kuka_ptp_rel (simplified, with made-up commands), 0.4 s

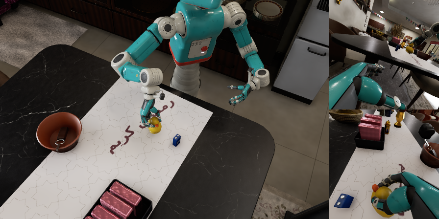R joints 45 61 -14 108 47 -94 111, 401 -286 858, 50 40 -77, 24 -92 -32, 20, tips 10 15 82, 15 42 82, 4 48 82, -7 27 40, -14 25 37. L joints 6 30 -5 107 103 -63 6, 288 78 756, -34 -91 -25, -93 36 -3, 63, tips 10 8 81, 14 -69 82, 3 -70 83, -8 -70 80, -19 -69 68. Torso joints 207. Camera 976 -465 1758, -56 20 -81, 31 95 2

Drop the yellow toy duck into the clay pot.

R: PTP_REL {A1 1.94, A2 0.42, A3 0.54, A4 -0.94, A5 1.11, A6 -1.39, A7 -1.42}
R: GRIP(3.7)
R: SET_thumb({thumb_x 0.5, thumb_y 4.6, thumb_z -1.5})
R: SET_index({index_x -0.3, index_y -1.4, index_z -0.1})
R: SET_middle({middle_x 0.2, middle_y -3.0, middle_z -0.9})
R: SET_ring({ring_x 0.0, ring_y -0.1, ring_z -1.4})
R: SET_little({little_x 0.1, little_y 0.0, little_z -1.0})
